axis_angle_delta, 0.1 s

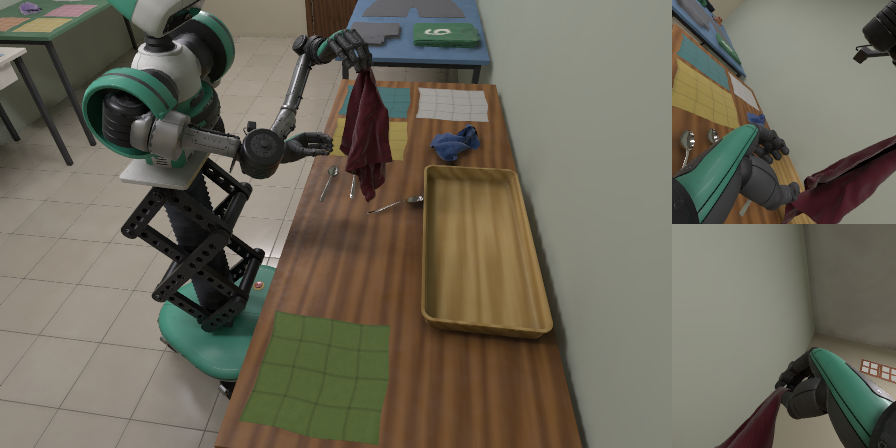R 530 -22 1267, 66 -66 -37, 26 -27 93, 0, tips 15 45 122, 20 55 125, 4 53 123, -13 50 122, -28 52 109. L 408 51 1000, 96 -28 7, -28 -96 -1, 42, tips 15 -19 124, 21 -75 125, 4 -76 125, -13 -76 122, -28 -78 109. Base. Camera 626 -1031 1680, -13 74 -66, 99 15 -3

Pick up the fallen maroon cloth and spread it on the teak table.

right position: 0.0 0.0 0.0; thumb: 0.3 1.9 -1.0; index: -0.1 -1.4 -0.6; middle: 0.0 -0.4 -0.2; little: 0.0 0.0 0.0
left position: 1.0 -2.0 0.5; rotation: -0.23 -0.67 0.71 3.5; gripper: 4.1; thumb: 0.0 -0.1 0.0; index: 0.0 0.0 0.0; middle: 0.0 0.1 0.0; ring: 0.0 0.0 0.0; little: 0.0 0.1 0.0
